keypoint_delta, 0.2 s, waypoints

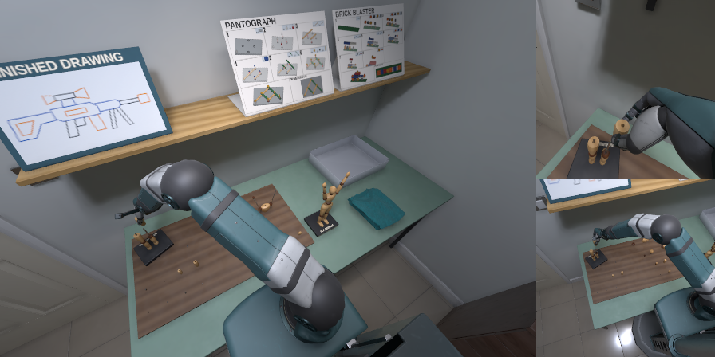R -526 709 442, -36 91 -21, -50 1 87, 11, tips 15 28 124, 15 64 125, 7 44 63. Base. Head -28 47. Camera 947, 0 73 68, 100 0 0

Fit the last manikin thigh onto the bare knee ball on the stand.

R492511496494500510505500490t501510497i501490497m500500500 B500500500
